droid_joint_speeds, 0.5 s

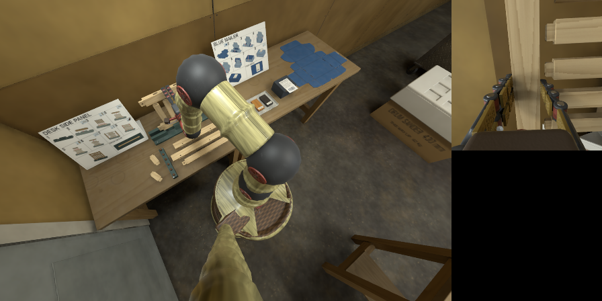R joints -6 2 60 101 13 -74 87, 689 13 320, 99 -10 0, 0 1 -100, 45. Torso joints 187. Base. Camera 22 155 955, 30 -25 -92, -63 -77 0

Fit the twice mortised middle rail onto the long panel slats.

[-0.01, 0.05, 0.03, -0.04, 0.03, -0.05, -0.01, 0.73, 0.000, 0.000, 0.000, 0.000]
